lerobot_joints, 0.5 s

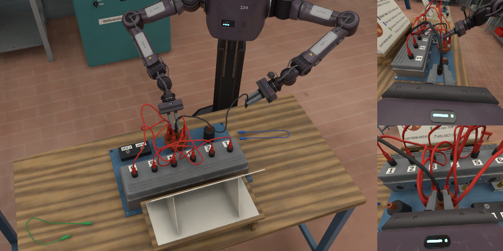R joints 50 68 -76 104 -13 -16 -103, 600 -229 152, 74 34 -58, 42 -91 0, 14. L joints 100 70 -125 120 -8 10 -107, 486 93 247, 38 -79 -48, -90 -43 -1, 14. Torso joints 800. Base. Camera 1816 -37 1590, -65 -7 -76, -12 99 1
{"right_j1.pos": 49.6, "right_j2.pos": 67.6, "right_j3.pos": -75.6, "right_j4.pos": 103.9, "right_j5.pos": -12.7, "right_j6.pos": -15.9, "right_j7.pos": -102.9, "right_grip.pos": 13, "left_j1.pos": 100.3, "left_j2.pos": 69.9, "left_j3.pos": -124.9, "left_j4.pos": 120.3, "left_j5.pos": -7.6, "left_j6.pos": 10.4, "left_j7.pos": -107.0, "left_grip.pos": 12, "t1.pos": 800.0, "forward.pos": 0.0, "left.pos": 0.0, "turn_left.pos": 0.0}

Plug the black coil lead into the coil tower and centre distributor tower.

{"right_j1.pos": 48.0, "right_j2.pos": 64.8, "right_j3.pos": -76.9, "right_j4.pos": 100.0, "right_j5.pos": -10.5, "right_j6.pos": -15.0, "right_j7.pos": -104.8, "right_grip.pos": 0, "left_j1.pos": 100.1, "left_j2.pos": 69.0, "left_j3.pos": -124.7, "left_j4.pos": 119.2, "left_j5.pos": -7.4, "left_j6.pos": 10.9, "left_j7.pos": -106.5, "left_grip.pos": 0, "t1.pos": 798.9, "forward.pos": -0.2, "left.pos": 0.0, "turn_left.pos": 0.0}
